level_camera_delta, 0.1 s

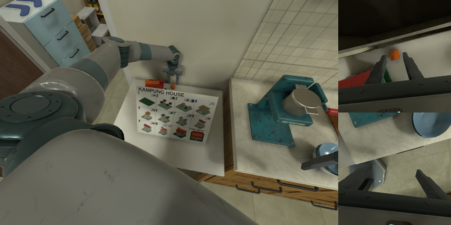R 514 489 50, 0 100 0, 83 0 -56, 128. L 28 743 718, 4 99 13, 96 0 -28, 48. Base. Head 34 58. Camera 800, 0 85 52, 100 0 0

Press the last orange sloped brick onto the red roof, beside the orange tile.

R500500500 L500512500501495500500 B500500500
